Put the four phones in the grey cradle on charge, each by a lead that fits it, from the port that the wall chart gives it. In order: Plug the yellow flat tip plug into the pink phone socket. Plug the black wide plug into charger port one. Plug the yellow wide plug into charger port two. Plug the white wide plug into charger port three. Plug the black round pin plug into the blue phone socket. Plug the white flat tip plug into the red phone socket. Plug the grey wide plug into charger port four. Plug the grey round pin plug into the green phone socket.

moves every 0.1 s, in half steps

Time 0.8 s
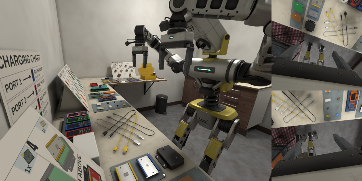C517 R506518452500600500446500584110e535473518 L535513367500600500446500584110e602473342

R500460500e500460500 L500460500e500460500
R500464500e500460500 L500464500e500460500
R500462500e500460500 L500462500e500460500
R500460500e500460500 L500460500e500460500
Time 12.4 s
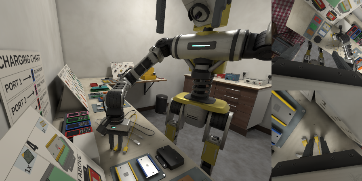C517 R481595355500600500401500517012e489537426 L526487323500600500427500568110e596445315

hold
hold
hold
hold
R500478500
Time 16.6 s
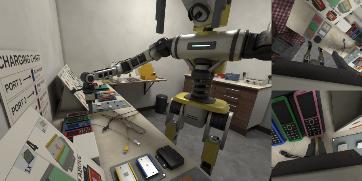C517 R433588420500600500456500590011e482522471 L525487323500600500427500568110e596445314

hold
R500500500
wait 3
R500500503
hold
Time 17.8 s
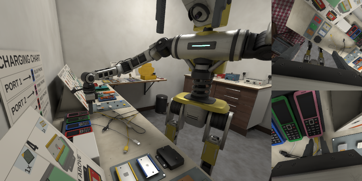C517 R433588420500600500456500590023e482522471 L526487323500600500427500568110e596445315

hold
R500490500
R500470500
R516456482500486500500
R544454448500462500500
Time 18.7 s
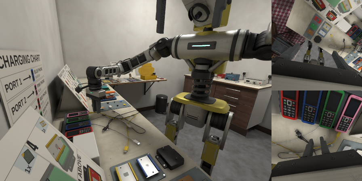C517 R449578401500600500416499554023e481523466 L526487323500600500427500568110e596445315

R561536431499436499500
R551536443500466500500
R535528461500488500500
R514514481
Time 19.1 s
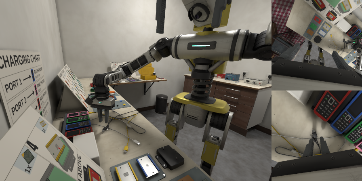C517 R461586389500600500403500525023e482529458 L526487323500600500427500568110e596445315

R503504494
R501500499500500500500
hold
R500500500
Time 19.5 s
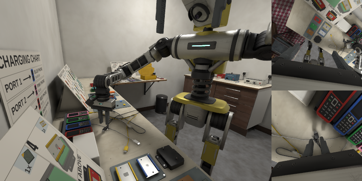C517 R461586388500600500403500525023e482530457 L526487323500600500427500568110e596445315

hold
R500506497498498496500
R500516492496498486500
R499528489495496482500
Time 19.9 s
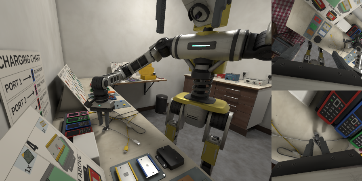C517 R461588387506600499403507523023e482530456 L526487323500600500427500568110e596445315

R498538490496496486500
R501536499498498490500
R502522510
R502508513
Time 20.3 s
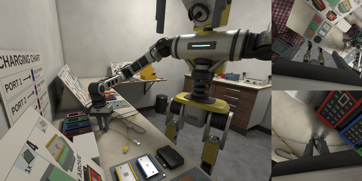C517 R461595387513599497403513522023e483532454 L526487323500600500427500568110e596445315

hold
hold
hold
hold
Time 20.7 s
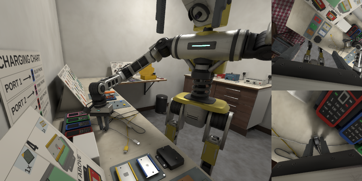C517 R461595388512599497403513522023e483532455 L526487323500600500427500568110e596445315

R502502507
R503502511
R503502508
hold
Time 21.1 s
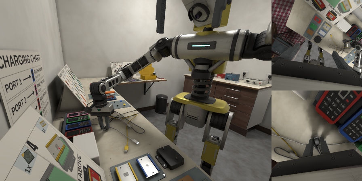C517 R462595389512599497403513522023e483532457 L526487323500600500427500568110e596445315

hold
R500502500500500500477
hold
hold
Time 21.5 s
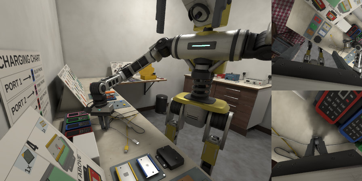C517 R462595389512599497403513522015e483532457 L526487323500600500427500568110e596445315

hold
hold
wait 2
R500478500
R504454493501504501500
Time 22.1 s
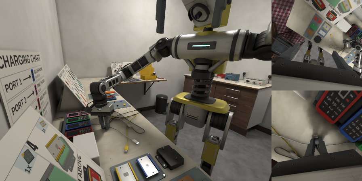C517 R462593389512599497403513522015e483532457 L526487323500600500427500568110e596445315

R515434462502520507500
R527430428503538511500e490498448
R538446400506552511500e497508414
R546468385506560511500
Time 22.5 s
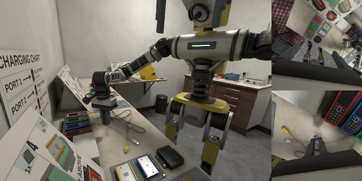C517 R467580376505600498411505546015e482531447 L526487323500600500427500568110e596444315

R548490380505564510500
R548508380503564505500
R549526383501562501500
R539538390499556501500
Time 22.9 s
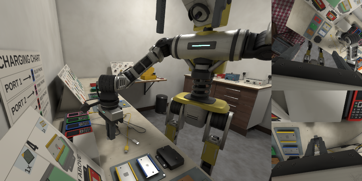C517 R478581350501600501442500581015e489535420 L526487323500600500427500568110e596444315

R504544420499536501500
R471540455499514501500
R469526481497504500500
R484510494
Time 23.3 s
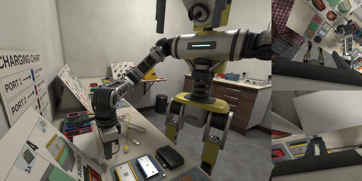C517 R476589338500600500456500590015e495533407 L525487323500600500427500568110e596444315

hold
hold
hold
hold
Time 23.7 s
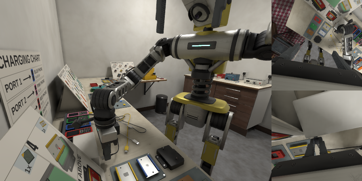C517 R476589337500600500456500590015e495533407 L526487323500600500427500568110e596444314

hold
hold
R494502497
R488502495
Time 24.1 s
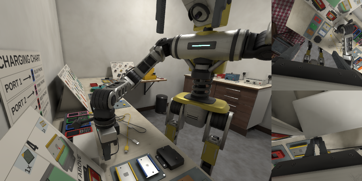C517 R476589337500600500456500590015e495532407 L526487323500600500427500568110e596444314

R487500494
R485498492
R484498491
R480498490
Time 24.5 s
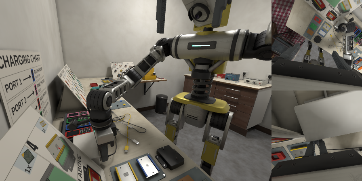C517 R474589337502600501456500590015e495530404 L526487323500600500427500568110e596444315

R472500486
R468500485
R469498486
hold
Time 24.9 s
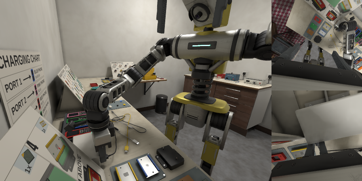C517 R472589336503600501457500590015e496529402 L526487323500600500427500568110e596444315

R484498494
R491498498
R493498499
hold
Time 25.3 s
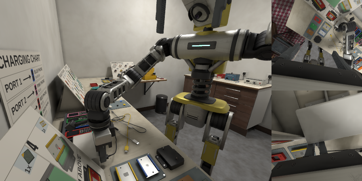C517 R472589336501600500456500590015e495530404 L526487323500600500427500568110e596444314

hold
hold
hold
hold
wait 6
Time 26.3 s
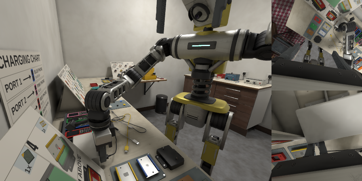C517 R472589336501600500456500590015e495530404 L526487323500600500427500568110e596444314

hold
hold
hold
hold
hold
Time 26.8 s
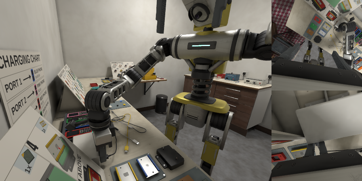C517 R472589336501600500456500590015e495530404 L526487323500600500427500568110e596444314

hold
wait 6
R500498506
R509500514
R517510517
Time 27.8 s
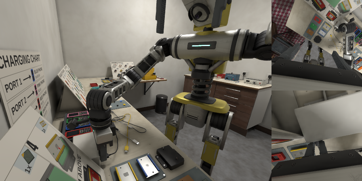C517 R473589337500600499456500590015e495532406 L525487323500600500427500568110e596444314

R518522516
R512526508
R503526503
R500516500
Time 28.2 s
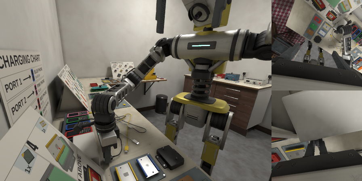C517 R475594339500600500457500590015e496534408 L526487323500600500427500568110e596444314

hold
hold
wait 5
R501500499500500500511
hold
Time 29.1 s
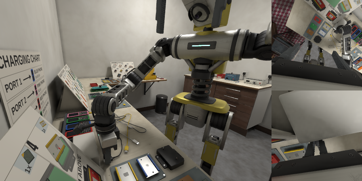C517 R475595339500600500456500590015e496535408 L526487323500600500427500568110e596444314

hold
hold
R503502503
R513504506
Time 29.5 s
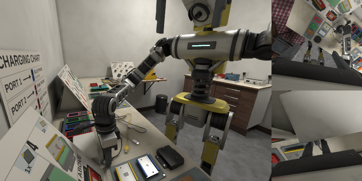C517 R476595339500600500456500590026e496535408 L526487323500600500427500568110e596444314

R516504509
hold
R501500501
hold
hold
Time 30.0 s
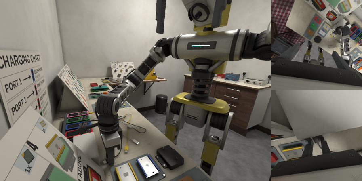C517 R478595340500600500456500590026e496536410 L526487323500600500427500568110e596444314

R500500500500500500474
hold
hold
hold
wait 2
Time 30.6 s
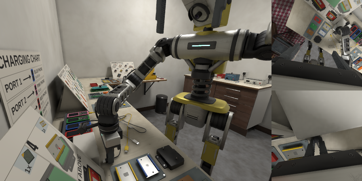C517 R478595340500600500456500590015e496536410 L526487323500600500427500568110e596444314

R500488500
R500476500
R498470493
R497472489
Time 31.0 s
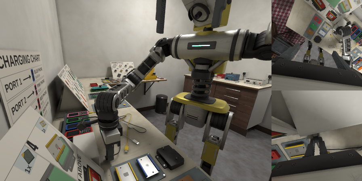C517 R478591340500600500456500590015e495535410 L526487323500600500427500568110e596444314

R498482490
R500494494
R500500497
hold
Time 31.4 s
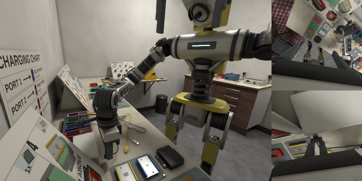C517 R477589338500600500456500590015e495534408 L526487323500600500427500568110e596444314

hold
R497500497
R493500496
R488500495
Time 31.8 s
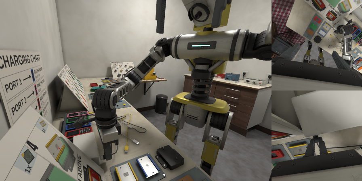C517 R476589338500600500456500590015e495534408 L526487323500600500427500568110e596444314

R487500494
R491500495
hold
hold
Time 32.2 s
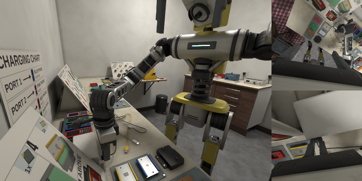C517 R475589337500600500456500590015e495532406 L526487323500600500427500568110e596444314

R490500496
R483500492
R477500490
R475500489
